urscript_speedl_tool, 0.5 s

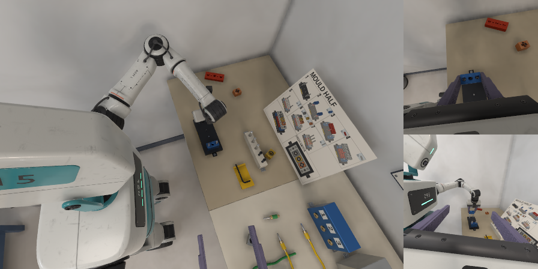R 72 571 -26, -16 7 98, 98 8 15, 128. L 15 804 475, -15 87 46, 95 0 32, 58. Base. Camera 1780, 1 91 42, 100 -1 0

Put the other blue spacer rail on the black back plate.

speedl(in_tool([0.000, 0.000, 0.000, 0.00, 0.00, 0.00]), a=5) # right
rq_move(0) # right
speedl(in_tool([-0.011, 0.001, 0.022, 0.00, 0.00, 0.00]), a=5) # left
rq_move(165) # left
set_base([0.000, 0.000, 0.000])
